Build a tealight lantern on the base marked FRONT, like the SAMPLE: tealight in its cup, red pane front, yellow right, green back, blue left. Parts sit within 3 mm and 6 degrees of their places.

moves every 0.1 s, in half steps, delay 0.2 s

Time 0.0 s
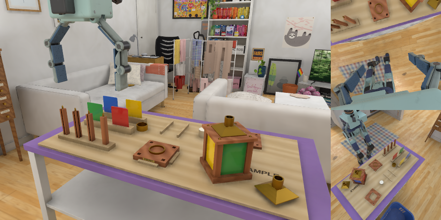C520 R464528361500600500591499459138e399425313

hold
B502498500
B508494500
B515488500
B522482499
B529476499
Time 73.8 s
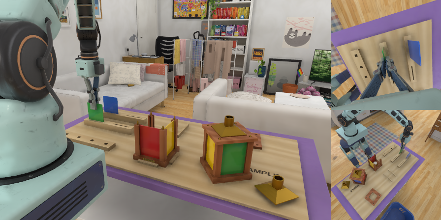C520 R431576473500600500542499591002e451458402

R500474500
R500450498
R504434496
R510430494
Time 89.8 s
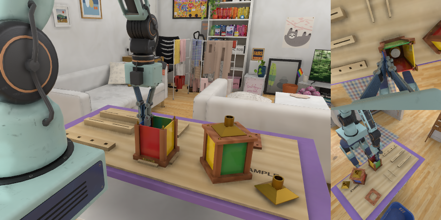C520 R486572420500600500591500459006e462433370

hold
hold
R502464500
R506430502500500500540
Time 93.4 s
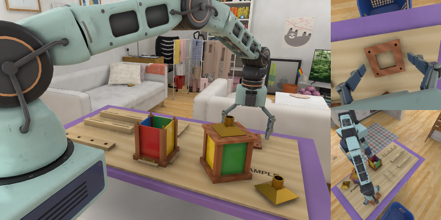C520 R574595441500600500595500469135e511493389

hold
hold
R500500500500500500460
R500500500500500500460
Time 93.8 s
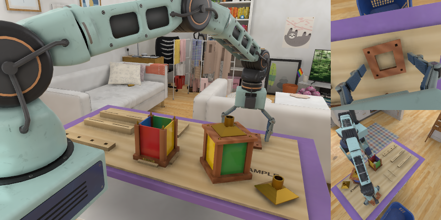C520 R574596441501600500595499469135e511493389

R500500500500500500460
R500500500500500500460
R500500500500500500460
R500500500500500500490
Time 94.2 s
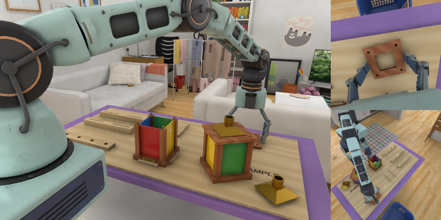C520 R574596441501600500595499469112e511493389

R490484498500500500490
R474454491500500500490
R456426487500502500500
R443416480
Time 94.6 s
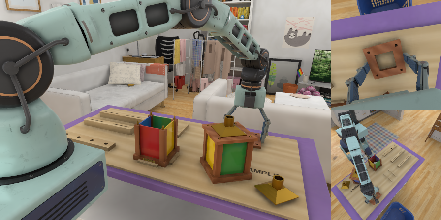C520 R573594440501600500595499469111e511491389

R437418478498502502500
R435420478498502502500
R433422476498504502500
R431428474
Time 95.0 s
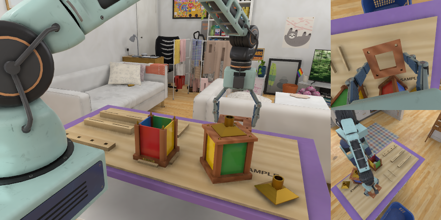C520 R560576436501600500595499468111e502469385

R423442474498504502500
R413462471498504502500
R407480469498504502500
R401490465500504502500
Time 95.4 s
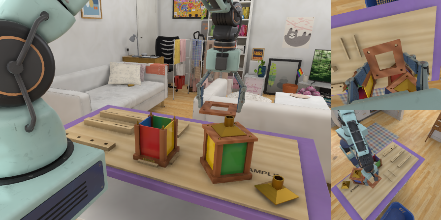C520 R544562431501600500594499465111e490451378

R399496465500504502500
R397498467498504502500
R397500467498504502500
R401500465500504502500
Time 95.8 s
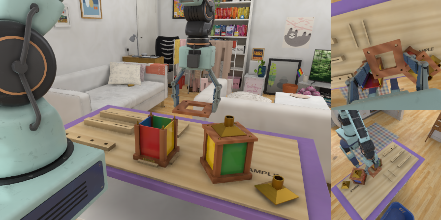C520 R522560424501600501593499462111e477439371

R407500467500504502500
R419504472498504500500
R443508480
R470510491500502502500
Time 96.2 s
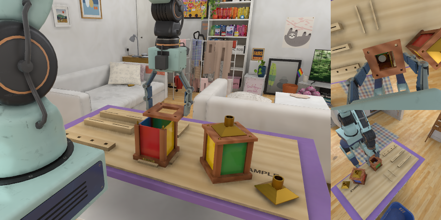C520 R503561418501600501591500460111e466431364

R488506496
hold
R500500500
hold
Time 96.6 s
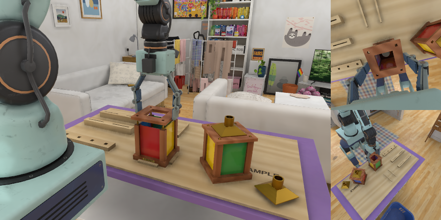C520 R495562415500600500591500458111e463430362

hold
R500508500
R500518502
R500522502
R500518500
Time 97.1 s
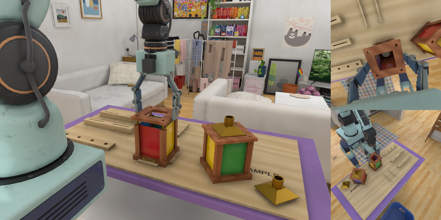C520 R495563415500600500591500458111e463430363

R500512500
R500508500
R500504500
hold
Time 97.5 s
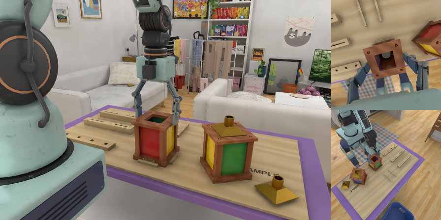C520 R495567415500600500591500458111e464432365

hold
R500502500500500500519
hold
hold
hold
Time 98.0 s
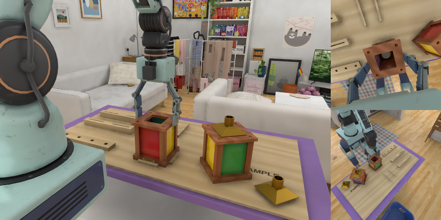C520 R495567415500600500591500458111e464432365

hold
hold
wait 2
R502460498
R506422496500500500460
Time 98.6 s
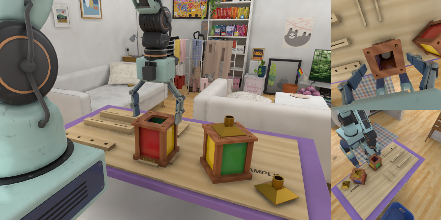C520 R495568415500600500591500458130e464432366

R522414485500500500460
R543432475500500500460
R567458462500500500460
R584480451500500500460
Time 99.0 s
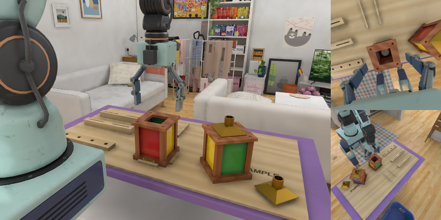C520 R497555414501600501591500458120e461428357

R592494447498500500460
R594500445498500500470
R594502445
R592502445
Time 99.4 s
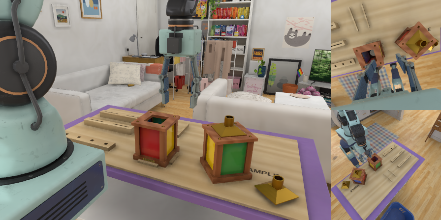C520 R514548404501600501591500458064e463427353

R594500445
R594500445
R594502443
R594506443500498498500
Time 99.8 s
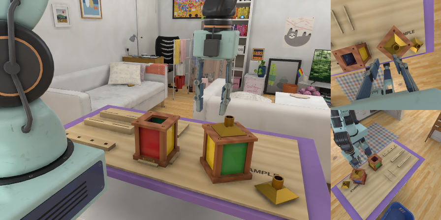C520 R534549391500600500591500458048e472429353

R594510445
R588520449
R579538454
R567558460
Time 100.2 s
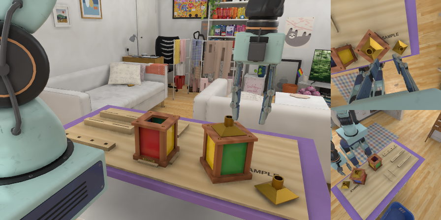C520 R554550378500600500591500459048e484434353

R547576473
R529588483
R512584492
R504574498
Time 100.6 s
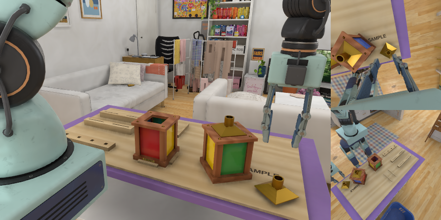C520 R569562370500600500591500459048e498443354

R500548500
R500528500
R500512500
hold
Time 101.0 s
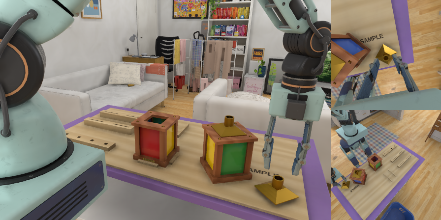C520 R570577368500600500591500459048e505450356

hold
hold
R498516498
R496532496
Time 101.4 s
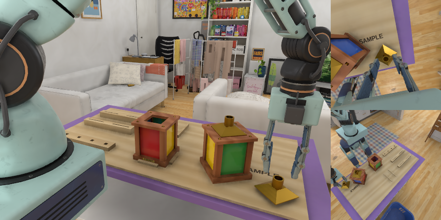C520 R570579369501600500591500459048e506451356

R496534496
R496526498
R498516500
R500508500
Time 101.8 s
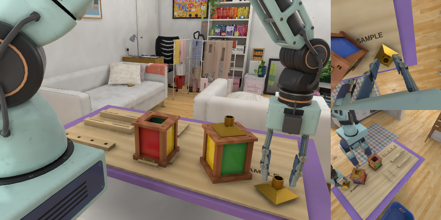C520 R570585368501600500591500459048e508453356

R500504500
hold
R500500500500500500460
R500500500500500500460
